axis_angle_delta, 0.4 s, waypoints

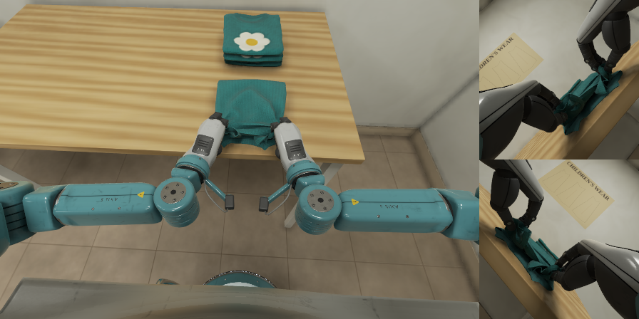R 496 -74 833, 70 7 -71, 69 18 70, 0, tips 16 47 121, 22 60 126, 4 52 123. L 496 65 835, 70 -8 -71, -69 19 -70, 0, tips 17 -45 121, 21 -61 126, 5 -59 125. Base. Camera 168 3 1266, 51 2 -86, 5 -100 0

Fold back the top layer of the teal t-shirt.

right position: -1.7 0.0 0.0; rotation: 0.02 -1.00 -0.02 0.8; thumb: 0.5 2.9 -1.8; index: -0.3 -2.8 -1.4; middle: 0.1 -0.8 -0.4
left position: -1.7 0.0 -0.1; rotation: 0.09 -1.00 -0.03 0.8; thumb: 0.3 -2.9 -1.7; index: -0.2 2.7 -1.3; middle: 0.0 1.3 -0.7
